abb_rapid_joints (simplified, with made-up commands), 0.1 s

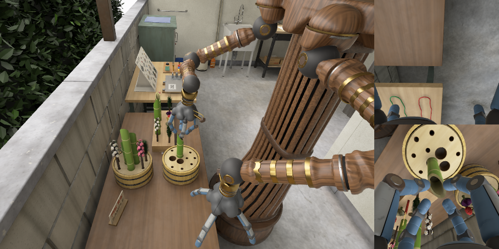R joints 21 60 -91 111 53 -99 89, 549 71 298, 13 0 -99, 99 -5 13, 41, tips 0 -30 178, 30 0 179, 0 30 178, -30 0 178. L joints 88 92 -127 120 71 -57 80, 428 519 227, 0 -1 -100, -73 -69 0, 195, tips 0 136 159, 138 0 162, 0 -138 162, -138 0 162. Torso joints 500. Base. Camera 633 910 1004, -11 -78 -62, -99 10 5
T_ROB_R: MoveAbsJ [21.1,59.6,-91.0,111.0,53.2,-98.9,89.2], v10, fine, tool0;
T_ROB_R: g_MoveTo 41.1;
T_ROB_R: Set_thumb [0.0,-30.3,178.1];
T_ROB_R: Set_index [30.1,0.0,178.7];
T_ROB_R: Set_middle [0.0,30.3,178.2];
T_ROB_R: Set_ring [-30.3,-0.1,178.4];
T_ROB_L: MoveAbsJ [88.1,91.9,-127.3,119.6,71.2,-56.8,80.0], v10, fine, tool0;
T_ROB_L: g_MoveTo 195.4;
T_ROB_L: Set_thumb [0.0,136.5,159.1];
T_ROB_L: Set_index [138.0,0.5,162.0];
T_ROB_L: Set_middle [-0.1,-138.1,161.9];
T_ROB_L: Set_ring [-137.8,-0.1,161.7];
Set_torso [500.1];
Set_base [0.0,0.0,0.0];

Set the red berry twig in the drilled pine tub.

T_ROB_R: MoveAbsJ [23.0,60.8,-89.7,113.2,55.1,-101.1,88.1], v200, fine, tool0;
T_ROB_R: g_MoveTo 41.7;
T_ROB_R: Set_thumb [0.0,-30.3,178.0];
T_ROB_R: Set_index [30.9,0.0,178.6];
T_ROB_R: Set_middle [0.0,30.2,177.5];
T_ROB_R: Set_ring [-31.1,-0.1,178.8];
T_ROB_L: MoveAbsJ [88.1,92.0,-127.2,119.8,71.2,-56.9,80.1], v10, fine, tool0;
T_ROB_L: Set_thumb [0.0,136.4,159.1];
T_ROB_L: Set_index [137.9,0.5,162.1];
T_ROB_L: Set_middle [-0.1,-138.0,162.0];
T_ROB_L: Set_ring [-137.3,-0.3,161.5];
Set_torso [499.2];
Set_base [-0.1,-0.1,0.0];
